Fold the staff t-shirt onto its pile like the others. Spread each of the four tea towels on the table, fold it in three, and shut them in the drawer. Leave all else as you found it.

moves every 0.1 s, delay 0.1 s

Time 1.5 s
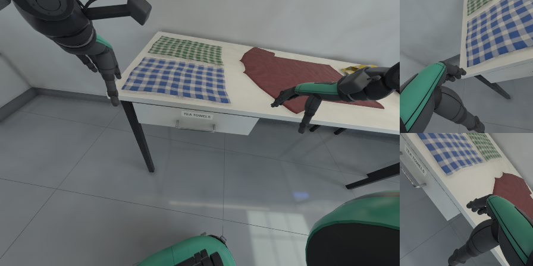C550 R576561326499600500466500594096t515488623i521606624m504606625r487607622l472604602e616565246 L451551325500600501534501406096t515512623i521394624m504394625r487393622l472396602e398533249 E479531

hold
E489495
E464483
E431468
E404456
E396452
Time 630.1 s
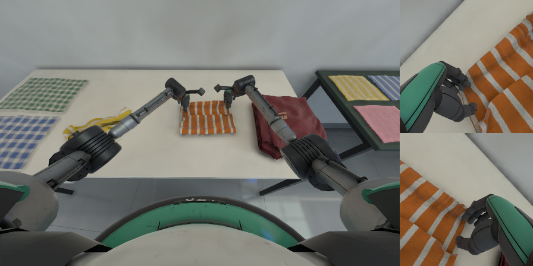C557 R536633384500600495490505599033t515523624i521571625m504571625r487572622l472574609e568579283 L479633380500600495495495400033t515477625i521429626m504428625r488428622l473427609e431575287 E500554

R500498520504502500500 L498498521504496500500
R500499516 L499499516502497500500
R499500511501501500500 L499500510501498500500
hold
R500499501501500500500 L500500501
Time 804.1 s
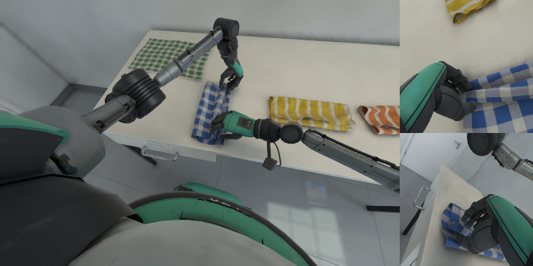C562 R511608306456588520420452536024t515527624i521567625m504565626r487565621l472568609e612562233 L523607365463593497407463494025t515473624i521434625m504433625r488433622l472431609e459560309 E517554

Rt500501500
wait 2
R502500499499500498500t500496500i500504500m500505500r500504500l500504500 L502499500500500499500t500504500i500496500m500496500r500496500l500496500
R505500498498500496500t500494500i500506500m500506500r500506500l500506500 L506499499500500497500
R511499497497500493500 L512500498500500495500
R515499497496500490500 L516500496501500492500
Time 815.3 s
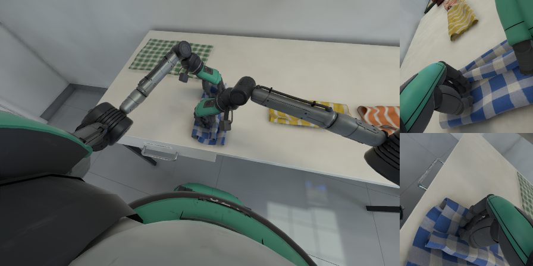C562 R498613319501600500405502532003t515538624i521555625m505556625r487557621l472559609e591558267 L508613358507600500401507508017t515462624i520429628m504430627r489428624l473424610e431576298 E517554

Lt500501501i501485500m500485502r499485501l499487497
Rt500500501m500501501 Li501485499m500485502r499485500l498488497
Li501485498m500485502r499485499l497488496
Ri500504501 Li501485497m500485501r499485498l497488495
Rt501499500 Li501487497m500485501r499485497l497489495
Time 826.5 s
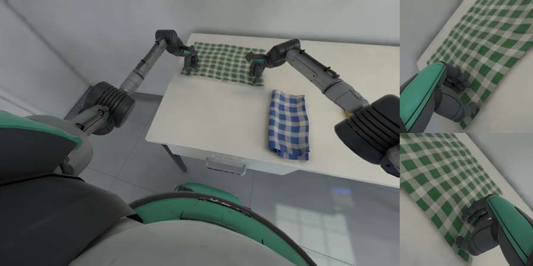C562 R558614384500600502495498600034t515523624i521571625m504572625r487572621l472574609e576552277 L483613404501600502444502417031t515476624i521430626m504429625r488429622l473427609e437566307 E517554

Rt501499501 Lt500503501
Lt500504501
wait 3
R500500501 L500500501t500504500
hold
Rt501498500
hold
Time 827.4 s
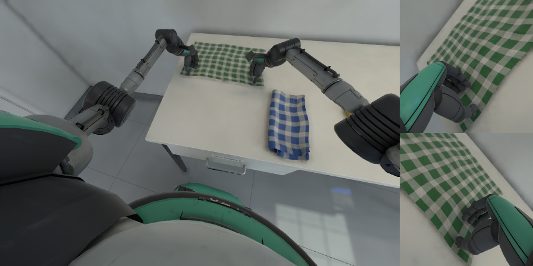C562 R558614384500600502495498600035t515522625i521571625m504572625r487572621l472574609e576552277 L483613404501600502444502417036t515480625i521429626m504429625r488428622l473426609e437566307 E517554

Lt500501500
R500501499 L500501499t501500500
R500502500 L500502500t500499500
R500503500t501500500 L500503500
Lt500499500
L500503500
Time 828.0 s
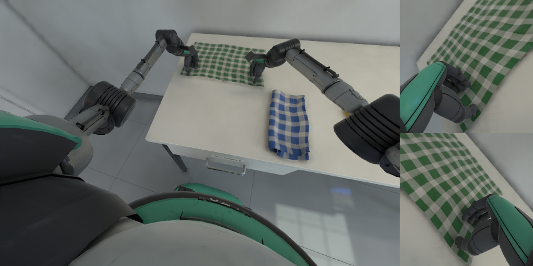C562 R558614385500600502495498600034t515522624i521571625m504572625r487572621l472574609e576552278 L483613405501600502444502417035t515479624i521429626m504429625r488428622l473426609e437566307 E517554

Rt501500500 Lt501499500
Rt500499500 Lt501498500
R500503499t500499500 L500503499
R499503496t500500501 L499503496
R498503492t500500501 L498503491t501498500
R496503486t501498500 L496503484
R494503479 L494503478
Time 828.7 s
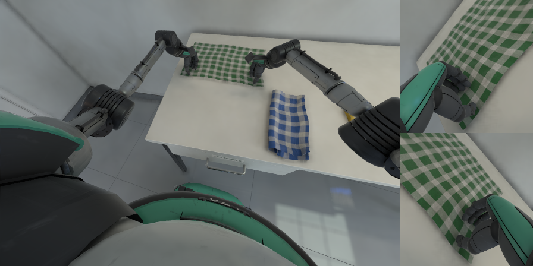C562 R557614382500600502495498600031t515526624i521571625m504572625r487572621l472574609e580553275 L482613401501600502444502417031t515475624i521428626m504429625r488428622l473426609e434568304 E517554

R493503475t501495500 L492503474t501503501
R493503472t501495501 L491503471
R493503472 L491503470t501504501
R493503471t500495501 L492503469t501505501
R492504471499499500500 L493503469t501505501
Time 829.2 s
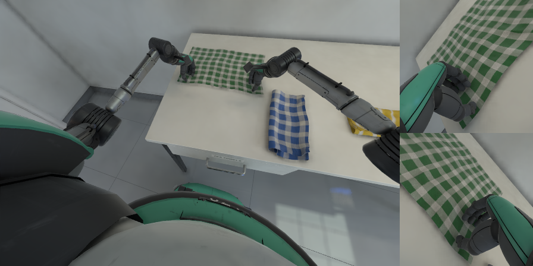C562 R554614369500600503495497600033t515524624i521571625m504572625r487572621l472574609e592557266 L478613387501600503444503417031t515475624i521428626m504429625r488428622l473426609e421575295 E517554

R492504471t500495501e517502484 L493503469t501506501
R493504471t501495501 L492503470499499500500
R493504471t501494501 L492503470t501506501
R493504471 L492503470
R492504471499499500500 L492504470t501505500
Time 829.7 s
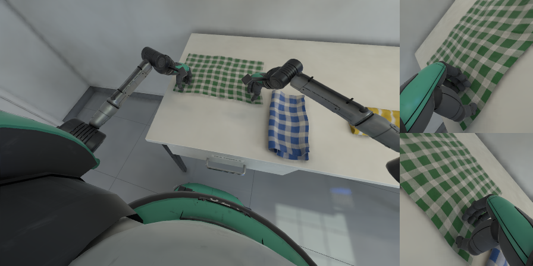C562 R550614355500600502494498600034t515523624i521571625m504572625r487572621l472574609e600559258 L475613373501600502445502417034t515478625i521428626m504429625r488428622l473426609e411578285 E517554

R492504471 L492504470
R493504471 L492504469500499500500
R493504470500499500500 L493503469
R493504470 L493503469
R493505470e511500485 L493503470
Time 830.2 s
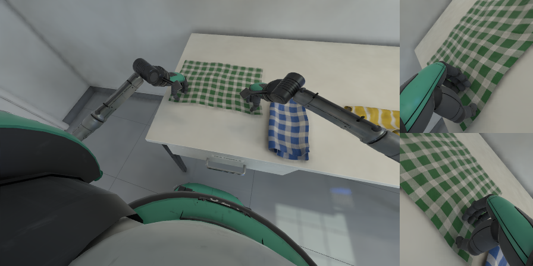C562 R547614341500600503493497600034t515522624i521571625m504572625r487572621l472574609e605560250 L471613358501600503445503416035t515478624i521428626m504429625r488428622l473426609e401577274 E517554

R493505471499499500500 L492503470499499500500
R493505470 L493503470
R493504470t502495501 L493503469
R493504470 L493503469
R493504470500499500500 L493503469t501503501
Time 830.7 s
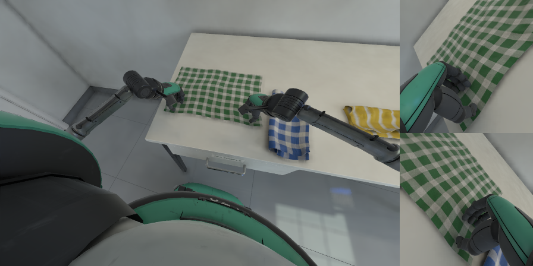C562 R544613326500600502492498600034t515522624i521571625m504572625r487572621l472574609e609560243 L468613342501600503446503416035t515478624i521428626m504429625r488428622l473426609e392573264 E517554

R493504469t501495501 L493503470499499500500
R493505469 L493504470
R493505470 L493504469
R493505471499499500500 L493504470
R494505473t501494501e505498488 L493504473500499500500
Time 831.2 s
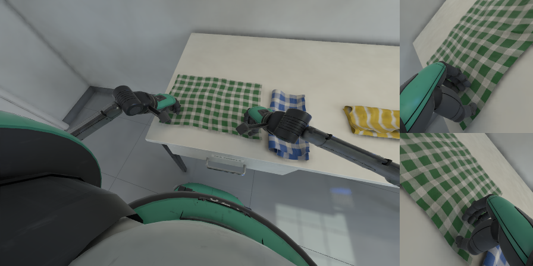C562 R540613312500600502491498600033t515523624i521571625m504572625r487572621l472574609e612560236 L464613328501600502447502415033t515477624i521428626m504429625r488428622l473426609e385568252 E517554

R495504478 L495504479
R497504485t501493501 L497504485
R498504491 L498504491t502506501
hold
hold
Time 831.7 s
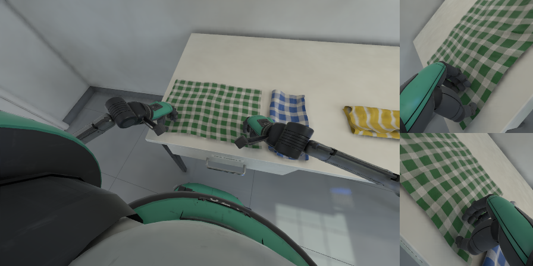C562 R539613305500600502490498600034t515522624i521571625m504572625r487572621l472574609e613560233 L463613321501600503448503415033t515476624i521428626m504429625r488428622l473426609e384566246 E517554

hold
R500499498t501493501i500501500r500501500 L500498500t501501500i500502499r500504500l500504500
R500493498500499500500 L501492500t500495499i500504499m500501500r500506500l500506500
R500486500501498500500 L504484504500502499500t500489498i500506499m500502500e497494511
R500482500501496500500t499502499 L508479507500505499500t500487497i500506499m500503499
R501485500500492500500t499505499 L516479512500509500500t500504501i500497501m500500501r500496500l500496500
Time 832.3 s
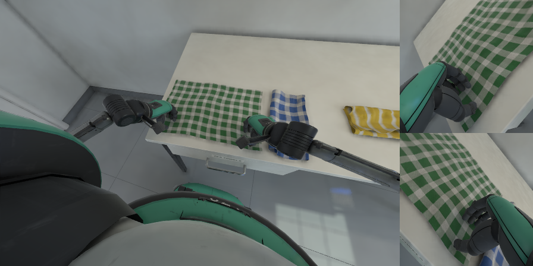C562 R539610305500600502489498599041t516516625i521572625m504572625r487573621l472574609e615558233 L464609322501600502446502416023t515470623i521433625m504430625r488434622l473432609e382564250 E517554

R502490499500488500500t499505499 L524482516500512500500m500499501
R503493499500486501500 L532485521500513500500
R502495498500485501500 L539487523500514499500i500499500
R503496498499486500500 L545488524501514499500
R504497497499486500500 L549490525501514499500
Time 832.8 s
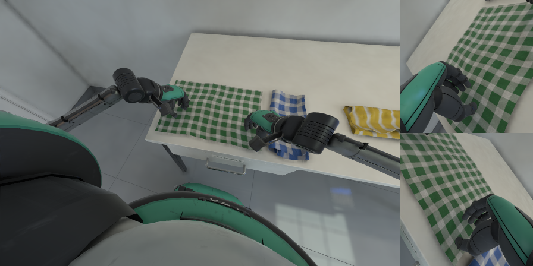C562 R540605304499600502467498594036t515521624i521572625m504572625r487573621l472574609e618552229 L479601331501600502429502429031t515476624i521430626m504430626r488429622l473428609e391568272 E517554

R504497497500486500500 L552492525500514499500
R504498497500486501500 L554493525500515499500
R503499497500486501500 L553494524501515499500
R503500497500486500500 L551496522501514499500
R503500497500486500500 L548499520501513499500
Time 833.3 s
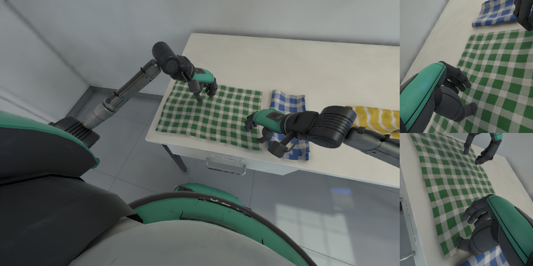C562 R541604303499600502445498583036t515521624i521572625m504572625r487573621l472574609e620548226 L505597344502600502414502450031t515476624i521430625m504430626r488429622l473428609e417576291 E517554

R503499498500486500500 L546500518500513499500
R503500498500485500500 L545502517500513499500
R502500498500485500500 L546504516500513500500
R503500498499486500500e501494503 L546506515501513500500
R503500498499486500500 L547507514501512499500
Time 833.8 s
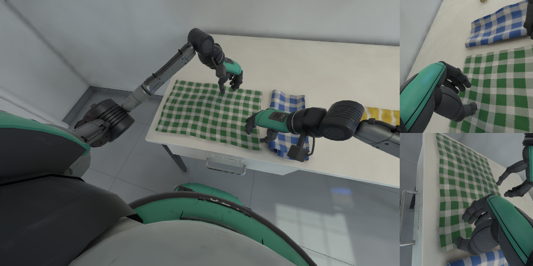C562 R543604302499600502426498567036t515521624i521572625m504572625r487573621l472574609e621545226 L528598353501600500404501471031t515476624i521430625m504430626r488429622l473428609e440572302 E517554

R503501498500485500500 L547509514500512499500
R502502497500485500500 L546511513500512499500
R502501498500487500500 L543511511500512499500
R502501498500489500500 L537511509501510499500
R501501499500492500500 L527509506501507499500
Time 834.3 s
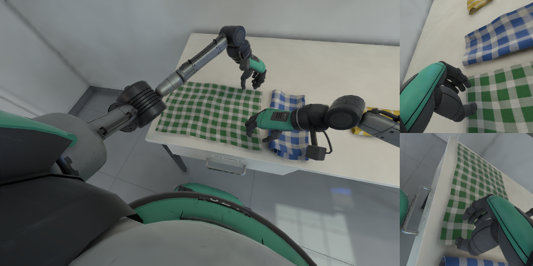C562 R544605301499600501413498548036t515521624i521572625m504572625r487573621l472574609e621545227 L549602359502600500400502491031t515476624i521430625m504430626r488429622l473428609e460564306 E517554

R500501499500495500500 L517507503500504500500
R500500499 L508503501500502500500
L503501500
hold
hold
